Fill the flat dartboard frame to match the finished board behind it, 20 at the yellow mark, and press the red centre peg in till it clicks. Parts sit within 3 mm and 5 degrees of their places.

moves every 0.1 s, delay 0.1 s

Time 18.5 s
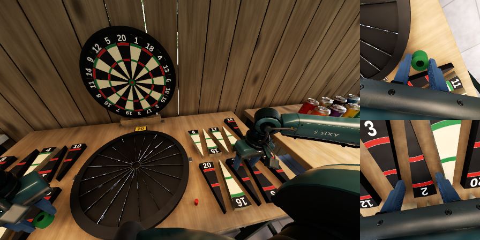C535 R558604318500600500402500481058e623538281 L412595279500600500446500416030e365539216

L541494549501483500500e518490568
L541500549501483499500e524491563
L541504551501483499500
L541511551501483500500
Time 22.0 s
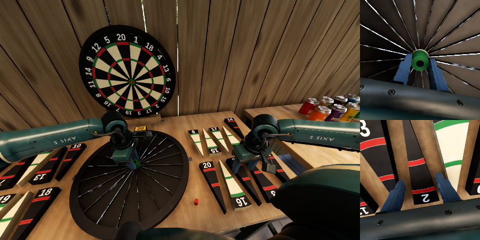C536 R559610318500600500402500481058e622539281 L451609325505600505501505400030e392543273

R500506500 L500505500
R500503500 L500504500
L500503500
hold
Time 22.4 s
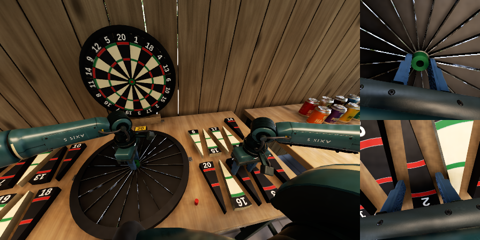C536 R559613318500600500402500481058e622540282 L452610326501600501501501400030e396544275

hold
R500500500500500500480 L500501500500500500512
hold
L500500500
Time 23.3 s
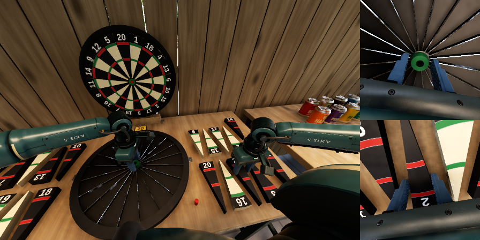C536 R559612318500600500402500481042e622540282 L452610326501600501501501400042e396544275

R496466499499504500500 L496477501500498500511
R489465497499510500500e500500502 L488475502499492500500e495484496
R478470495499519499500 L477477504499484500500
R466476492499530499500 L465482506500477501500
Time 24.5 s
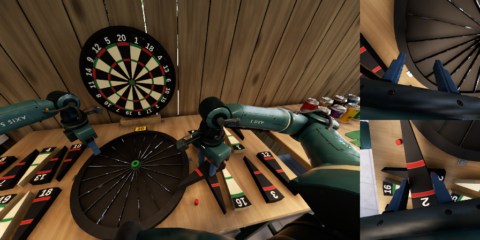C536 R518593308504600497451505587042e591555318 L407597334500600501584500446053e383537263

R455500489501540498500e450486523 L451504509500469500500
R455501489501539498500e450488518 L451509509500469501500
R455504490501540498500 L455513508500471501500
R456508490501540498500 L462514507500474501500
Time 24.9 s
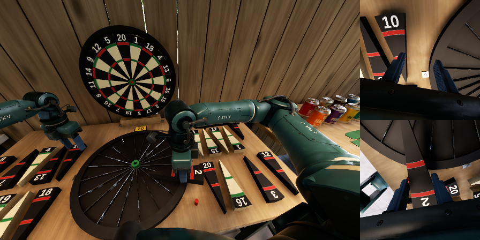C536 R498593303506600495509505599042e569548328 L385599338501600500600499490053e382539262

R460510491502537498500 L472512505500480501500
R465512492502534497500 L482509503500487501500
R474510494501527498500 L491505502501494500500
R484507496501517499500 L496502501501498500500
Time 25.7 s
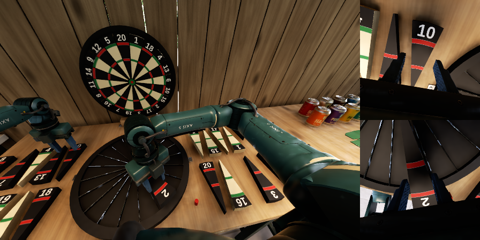C536 R478599298506600493568500573042e544552330 L374604340500600501598499518053e384542265

hold
hold
hold
L501500501
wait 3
R499509501 L500506499499500500504
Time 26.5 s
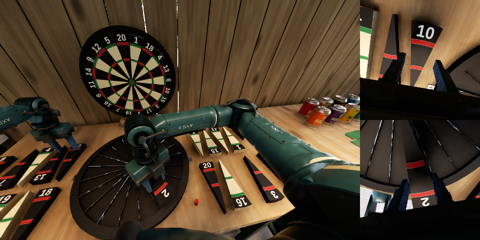C536 R478599298506600493568500573042e544552330 L374604340500600501598499518053e385542265

R499518502 L501512498
R498518503 L501515499
R496512504500500501500 L500514499
R494507504 L500512500
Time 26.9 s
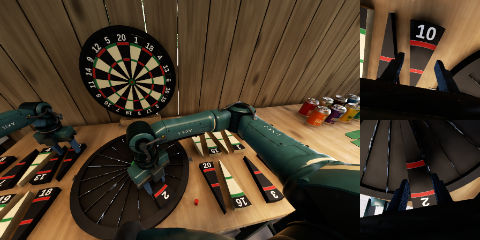C536 R477606299506600493568501573042e544555329 L374609340500600500598500518057e385544265

R495505505501500502500 L500509500
R497507503504500504500 L501505500
R500509500505500505510 L500503500500499501479
R501506499503501503500
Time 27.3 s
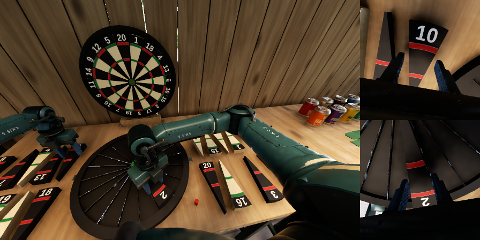C536 R476609301502600497568501573042e545556329 L374612340500600500598500518057e385546266

R501502500501500501500 L500501500500500500500
hold
R500498500 L500497500
R500489500 L500484500
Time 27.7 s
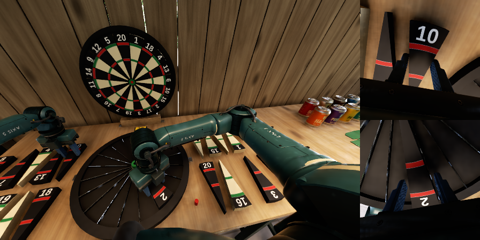C536 R476610301500600499568501573052e546557329 L374613340500600500598500518042e385546266

R501479500 L502469500500501500494
R507476504500502500500 L510464499500505500500
R516478511500504500500 L521467497500511499500
R530482520500507500500 L538473494500519498500
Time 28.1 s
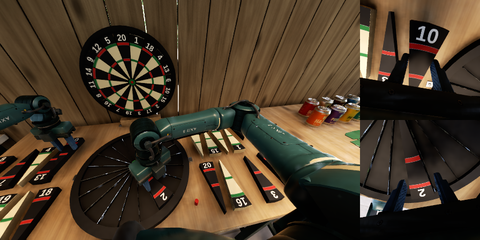C535 R478601302500600499570501572052e547553330 L377600339500600500599500513042e384541265

R542486527500509500500 L552478492500525498500
R548492531500509500500 L560487490500528499500
R550497533500509500500 L563494490500529499500e502493501
R550499534500510500500 L564498489500529498500e506495507
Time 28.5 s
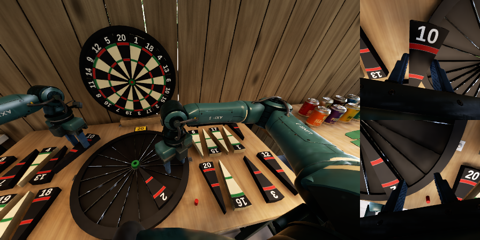C536 R494596313499600499577501564052e567550328 L397593336501600501598499480042e382537262

R551500533500510499500 L564500489500529498500e510498512
R550500533500510499500 L563500490500529498500e512498513
R550500533500510500500 L563499490501529497500
R550500533500509500500 L563500490501529497500
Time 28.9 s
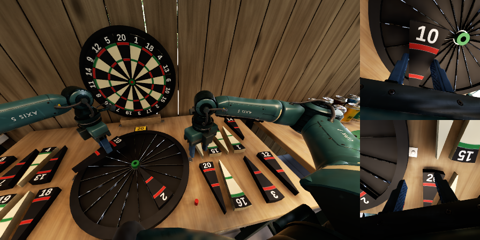C536 R518596329499600499587501549052e590548319 L428592331503600500576497435042e386535266

R550501533500509499500 L563500490501529498500
R550501533500510499500 L564501490501529498500
R551502533501510500500 L563502490501529498500
R551506533501510500500 L563505490502529498500
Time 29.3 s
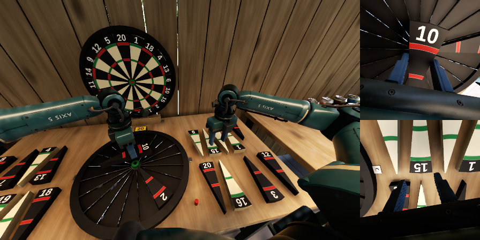C536 R540597344499600499593501536052e604547308 L457593326506600499540497408042e395535275

R549511531500510499500 L561508490502528498500
R543514528500509499500e507498492 L553511491502526498500
R535514523501507499500e505498494 L543511493502522498500
R524511516501505499500 L530509495501516499500
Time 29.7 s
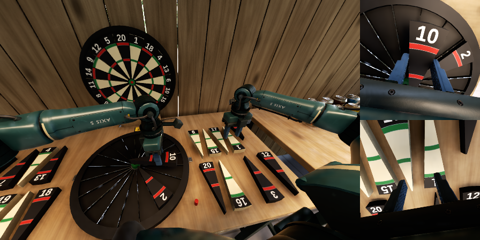C536 R560602357499600499597501523052e610546302 L481597322508600499499499400042e410538284

R514508509501503500500 L518506497501510499500
R506504504 L508503499
hold
hold
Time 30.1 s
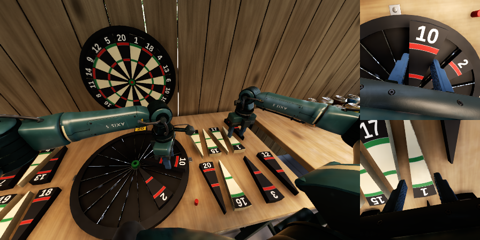C536 R566604361499600500598501519052e611546301 L489599321509600500487501401042e417540287

hold
hold
hold
R499500500
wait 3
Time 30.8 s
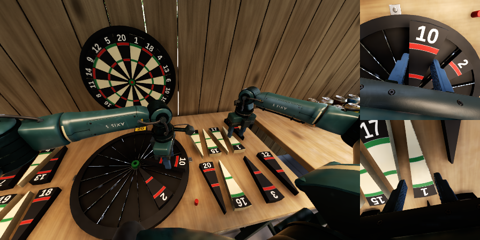C536 R566604361499600500598501519052e611546301 L489599321509600500487501401042e417540287

R500506500500500500505 L499510499
R500512500 L498520499500500501500
R500515500 L496519500
R500514500 L494513501
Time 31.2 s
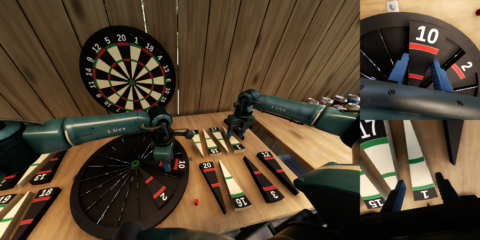C536 R566607361499600500598501519057e611547301 L488603321508600500487501401042e417542287

R500511500 L492507501
R500509500 L493505501500500502500
R500506500 L497507500500500505500
R501503500500500500480 L500509500501500507510
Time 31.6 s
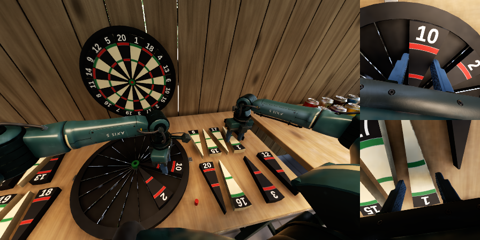C536 R565613361499600500598501519057e611548301 L485608321506600499487500401042e415544286

L501506500501500505500
R500500500
hold
hold
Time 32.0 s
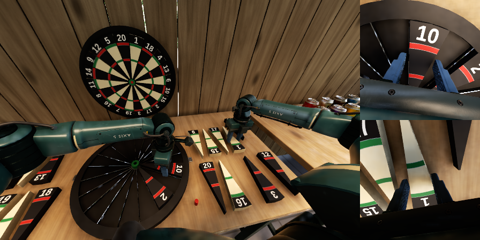C536 R566613361499600500598501519042e611548301 L485610321500600500487500401052e419544287

hold
R500497500500500500494 L500498500
R500484500 L500489500
R498470500500499500500 L499480500500499501505
R491465500500494500500 L493477497500496500500
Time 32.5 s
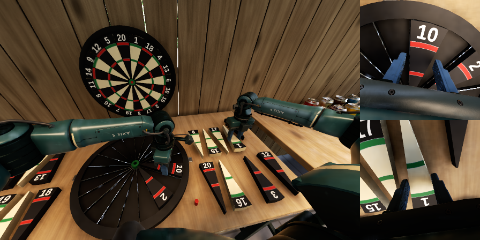C536 R565608361499600500598501519042e611548301 L485607321500600500487500401052e418543287

R482467500500486500500 L484478494500491500500
R467473500500475500500 L469482490500483500500
R454479500501466500500 L458486487500477500500
R447487500501462499500e474497526 L452492484500475500500e458490476
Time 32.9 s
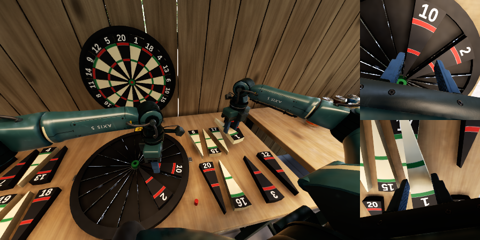C536 R555595361499600500589501546042e608546305 L475598318500600501507501400057e411537284

R445494500501461499500 L451497483499474500500
R446498500501461499500 L450499483499474500500
R446500500501461500500 L449500483500474500500
R445500500501461500500 L450500483500474501500
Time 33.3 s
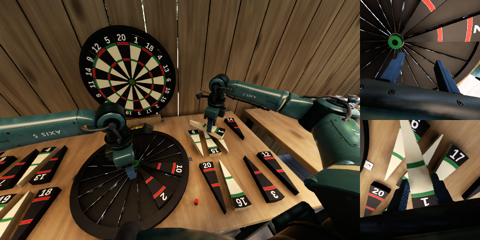C536 R531592361501600502547498588042e595545316 L453596310500600501545500410057e392535272

R445500500501461499500 L450500483499474501500
R446500500501462498500 L450501483499474500500
R446500500501461499500 L450501483500474500500
R445500500501460499500 L450500483500474500500e478499457
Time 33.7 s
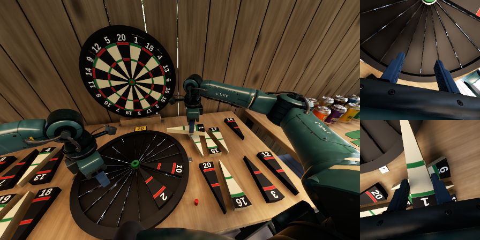C536 R507593360501600503490497599042e577546326 L431596303500600501576500435057e377535254

R446500500501461498500 L451500483500474501500
R446500500501461498500 L450501483499474501500
R446502500501461498500 L450502483499475500500
R446506500501461498500 L450506483500475500500
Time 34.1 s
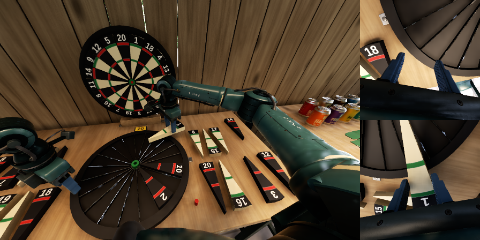C536 R483593360501600505435497576042e555545330 L409597295500600500596500470057e368536235

R448509500501462498500 L452510483500475501500
R454511500501464498500 L458513485500476501500
R463512500501469498500 L466514488500480500500
R475510501500478499500 L476511492500486500500
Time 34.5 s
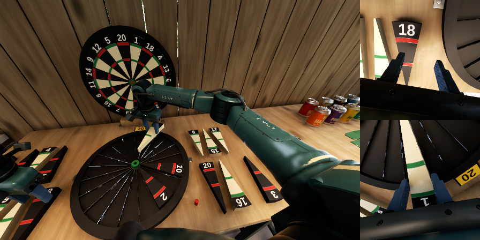C536 R461598360501600506405499530042e533545329 L389601288500600501600500507057e365539218

R485506501500487499500 L486508495500491501500
R494503500500494500500 L494503498
hold
hold
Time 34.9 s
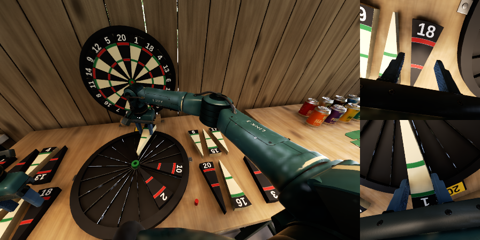C536 R455600360501600506401500512042e524546326 L384604286500600501598500519057e365541214

R500500500
R500502500 L500501501
R500509500501500500500 L500507501
R500516500 L501513500
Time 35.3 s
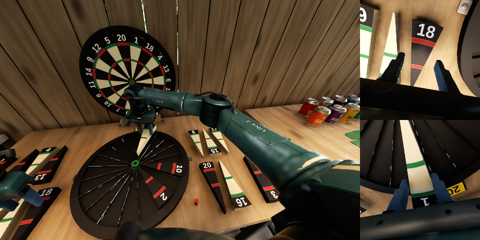C536 R455600360501600506401500513042e524546326 L384604287500600501598500518057e365541214

R499517497 L501515500
R499512494 L500514500e499500503
R499507492 L500511500
R499505492498500501500 L500509500
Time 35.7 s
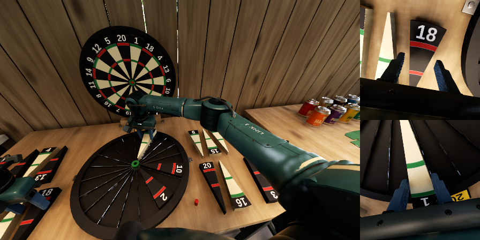C536 R455608358501600507401500513042e524550326 L384611287500600501598500518057e365542215

R499507496494500501500 L500506500
R500508500493500501510 L500503500500500500480
R500506501495500501500
R500502500
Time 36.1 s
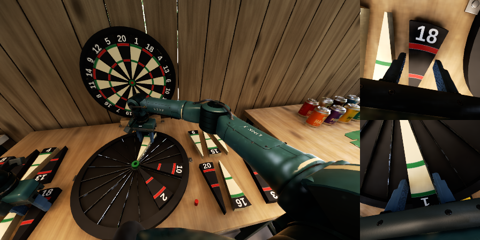C536 R455610356500600500401499513047e524552325 L384614287500600501598500518052e365543215

L500500500
R500498500 L500497500
R500489500 L500484500
R502480500500500500505 L501470502500500500494
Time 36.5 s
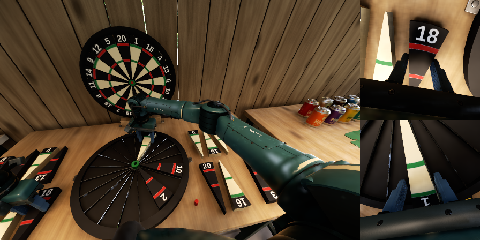C536 R455610356499600499401499513052e524552325 L384613287500600500598500518042e365543215

R509477501500499500500 L508465507500502499500
R519479503500498500500 L517467515500504499500
R535483505500497500500 L531473528501507500500e504488535
R549487507499495500500 L544479538501510500500e508487550
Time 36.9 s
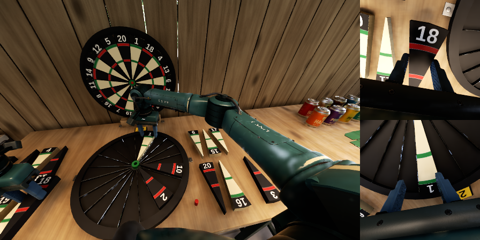C535 R461601357499600499401499511057e529548328 L389598292501600501599499514042e365540218

R557492508499494499500 L551487544501511500500e513489557
R558496508499494500500 L553495546502511499500
R559500508499495500500 L553499546502511499500
R559500508500495499500 L554500546502511499500
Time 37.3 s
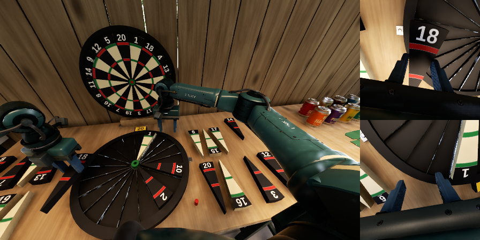C536 R482597361499600499400499503057e552546331 L408593308501600502600499499042e371534242

R559500508500494499500 L554500546502511499500
R559500508499494500500 L553500546503511499500
R559501508499495500500 L553502545503511500500e544498546
R559502508500495500500 L553503546503511500500
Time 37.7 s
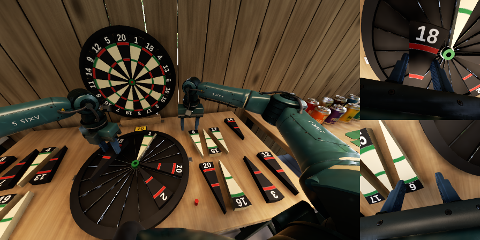C536 R512597365499600499400499493057e574546327 L435593331503600504598498480042e386535266

R559506507500495500500 L552505546503511500500
R557511507500495499500 L551509545502511500500
R550513507500495499500 L545511540502510500500
R541513506500495500500 L536511533503509500500
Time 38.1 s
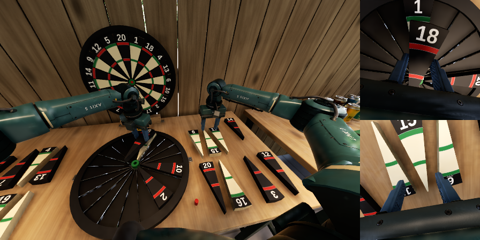C536 R537600368499600500401499486057e591547319 L458595350503600506593499464042e410536284

R528511504 L524508523502506500500
R517507502500498500500 L513505514501504500500
R507504501 L504503507
R502501500500500499500
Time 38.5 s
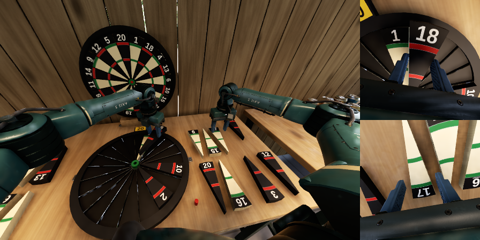C536 R548604370499600499402499481057e598548314 L468599359504600508590500456042e427540290

R500500500
hold
L500500500
hold
R500503500 L500505499
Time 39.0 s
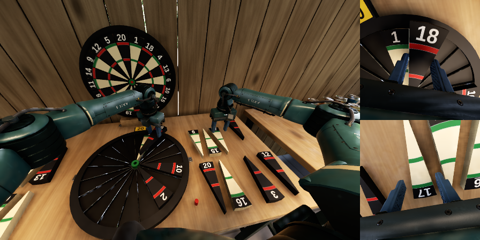C536 R548604370500600499402500481057e598548314 L468599359504600508590500457042e428540290

R500509500 L499515498
R500513501 L498520497
R500514501 L497516496
R500513500 L497510494
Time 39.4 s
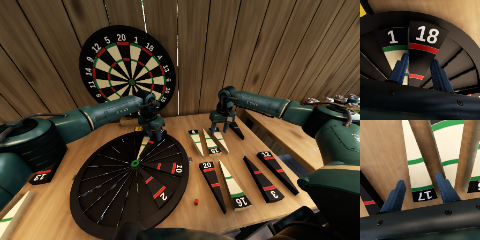C536 R548608370500600499402500481057e598549314 L468605358504600508590500457042e427543290

R500510499 L496505492
R500507500 L497504494498500501500
R500504500 L499504498496500502500
R500503500500500500480 L500504500496500502510
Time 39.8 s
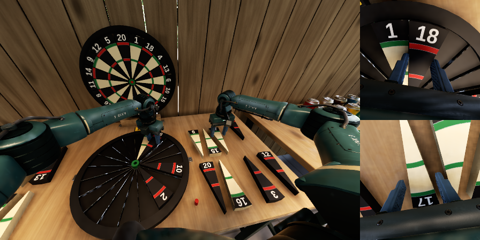C535 R548612370500600499402500481057e597550314 L466608356503600506590500457042e424544289

L500502500
hold
hold
hold
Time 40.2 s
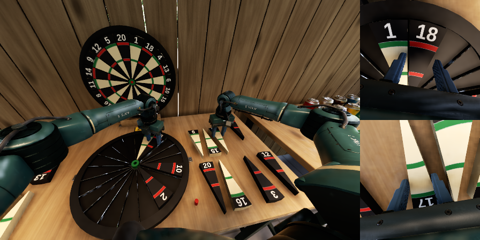C535 R548613370500600499402500481042e597551314 L466608356501600504590500457052e427545290

R500500500500500500494
R500491500e501493500 L500496500
R500476500 L500486500
R496466497500504501500 L496478497500499500505
R491465491500510500500 L489478491500498500500
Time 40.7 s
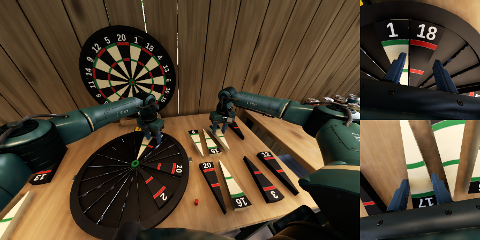C536 R548606370500600500402499482042e598548314 L466604355501600503590500457052e427543289

R482470482499519499500 L478483481499496500500
R471475473499530499500 L466487470499493500500
R464483466499536499500 L457491463499492500500
R461491462499539499500 L453495460499491500500
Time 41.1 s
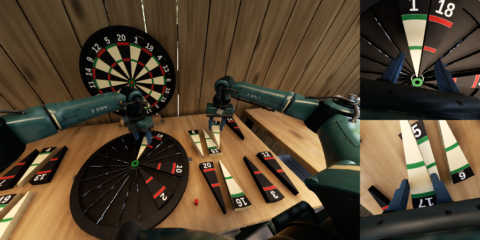C536 R538594361501600499401501517042e597545314 L454597345501600503593500464057e412538285

R460497461499540499500 L453498458499491500500
R460500461499540499500e484498511 L452500458499491500500
R460500460499540499500 L452500458499491500500
R460499461499540499500 L452500458499491500500
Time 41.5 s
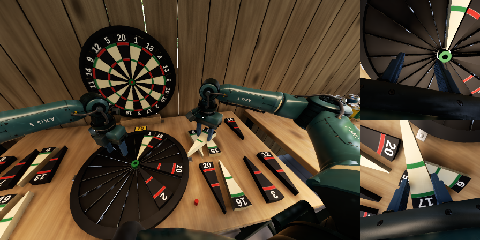C536 R521593343502600497428503569042e592544318 L434596327501600503597500477057e389536269

R461500461499540498500 L453500458499491500500
R461500461499540498500 L453501458499491500500e470498449
R460500461500540498500 L452500458499492500500
R460500461500540497500 L452500459499492500500
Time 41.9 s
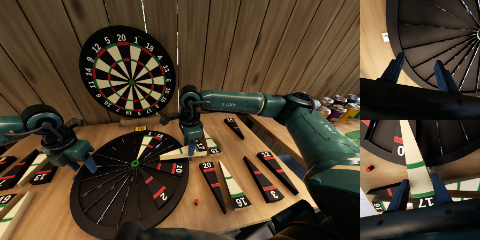C536 R504593326502600495480505598042e580545325 L413596309501600502600500491057e373536247

R461501461500540497500 L453501459499491500500
R461501462500540497500 L453501459499491501500
R461503461500540497500e451497506 L453503459499491501500
R461507461501540497500 L453508459499491500500
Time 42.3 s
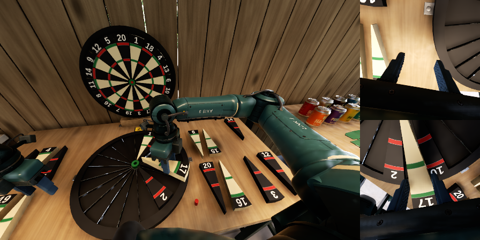C536 R487593308504600493539505592042e560545330 L392597291500600502600500504057e366538222

R464510465501538497500 L456512461499492500500
R469511470500534498500 L463514467499493500500
R477510477500527498500 L473513476499494501500
R485507486500518499500 L483510485499496501500
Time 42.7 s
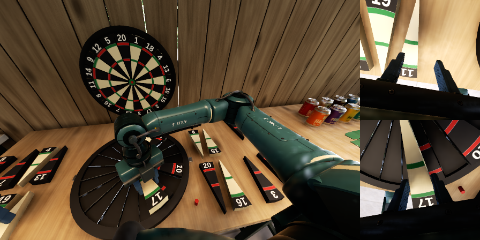C536 R472597294505600491581501559042e540546330 L374602275500600501599500516057e366541201

R492505493500510500500 L491506492
L496503497
hold
hold
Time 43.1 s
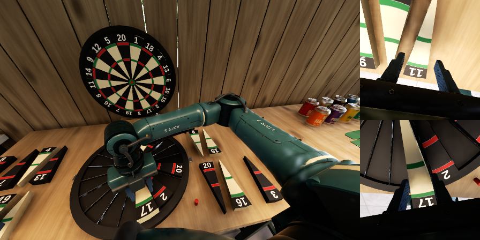C536 R469599291504599491588501548042e534547329 L370604272500600500598500518057e367542197

hold
hold
R499509502 L501506500
R498519503 L501512500
R498519505 L500514500
